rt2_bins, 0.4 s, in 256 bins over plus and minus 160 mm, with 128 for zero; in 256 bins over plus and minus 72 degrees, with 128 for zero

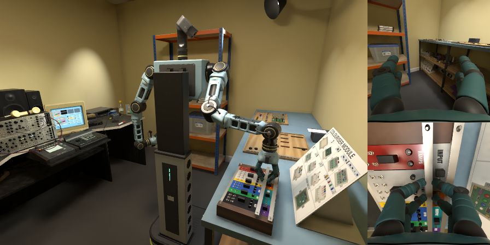R -214 -535 919, -2 0 -100, -8 -100 0, 7, tips 19 -11 130, 19 12 131, -19 13 130, -19 -11 130. L 204 261 848, 83 -54 10, -55 -84 4, 112, tips 19 66 131, 19 -66 131, -19 -66 131, -19 66 131. Base. Camera -1035 -530 1401, 86 42 -28, 44 -90 -2

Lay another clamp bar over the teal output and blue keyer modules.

0 129 128 127 128 128 128 237 128 108 138 128 159 148 128 158 147 128 99 147 128 128 128 128 128 128 0 128 128 128 128 128 128 128 128 128 128 128 128 128 128 128
